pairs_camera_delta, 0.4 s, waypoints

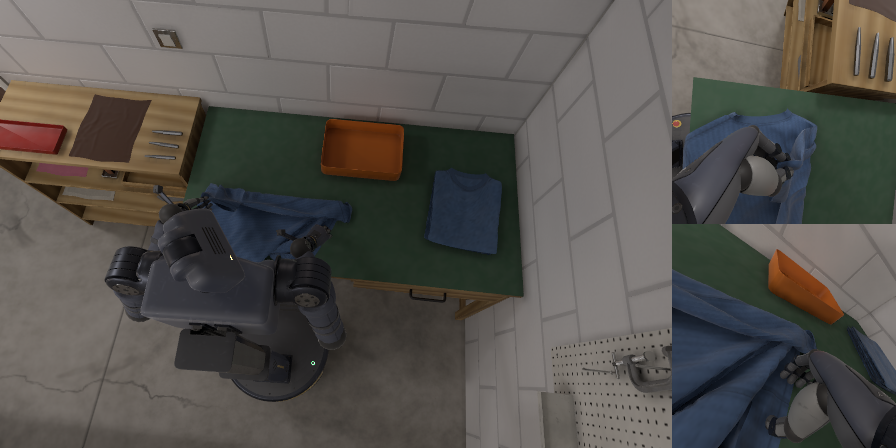R -80 65 1626, 0 36 93, 53 -79 31, 55, tips 15 12 124, 21 82 125, 4 82 125, -12 82 121, -28 85 109. L -491 -93 1535, 58 -47 67, 55 -38 -74, 0, tips 17 -46 122, 23 -56 127, 4 -46 125, -13 -47 121, -27 -49 110. Base. Camera 2361, 0 -36 -93

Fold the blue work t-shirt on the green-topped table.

R: position x=+0 y=+1 z=+2 grip=-1 thumb thumb_x=+0 thumb_y=+0 thumb_z=+0 little little_x=+0 little_y=+0 little_z=+0 | L: position x=+0 y=+0 z=+0 thumb thumb_x=+5 thumb_y=-37 thumb_z=-25 index index_x=-5 index_y=+33 index_z=-16 middle middle_x=+2 middle_y=+12 middle_z=-7 ring ring_x=+0 ring_y=+0 ring_z=+0 | base forward=+0 left=+0 turn_left=+0.0
